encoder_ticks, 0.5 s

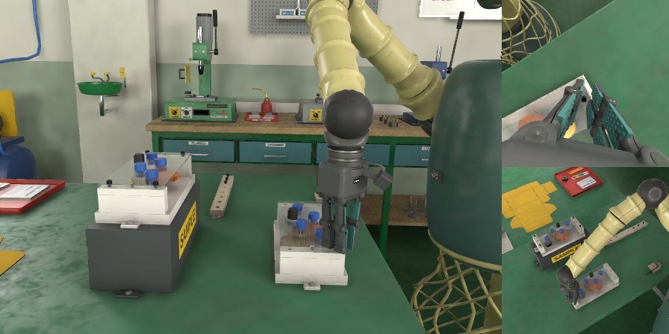R joints 131 -7 62 102 131 56 138, 529 286 942, 0 1 -100, 79 61 1, 16. Torso joints 551. Base. Camera 761 1029 1271, -9 -97 -25, -100 8 2
3540,1964,2748,3208,3542,2681,3616,16,551,0,0,2048

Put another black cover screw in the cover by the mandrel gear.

3558,2039,2774,3227,3551,2741,3531,30,551,0,0,2048
